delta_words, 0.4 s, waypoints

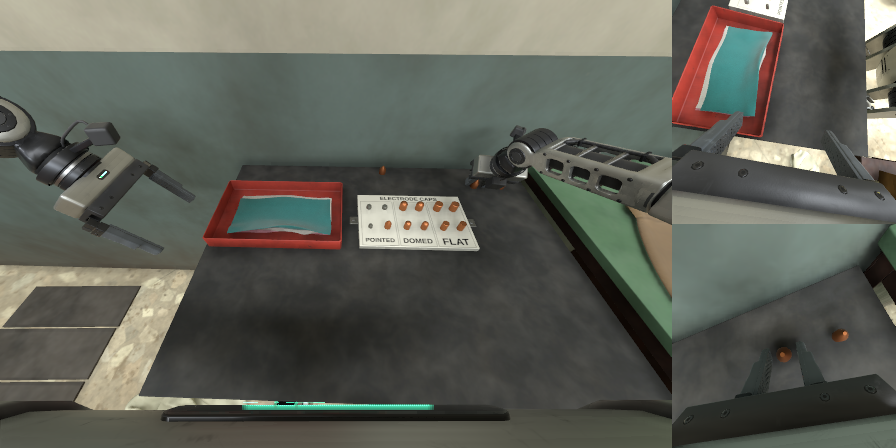R 410 438 496, 10 86 50, 98 0 -20, 34. L -296 313 253, 57 82 -3, -6 0 -100, 109. Base. Head 0 52. Camera 459, 0 79 61, 100 0 0

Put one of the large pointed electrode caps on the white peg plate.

R right 1 down 1 close 34 L right 0 E500499
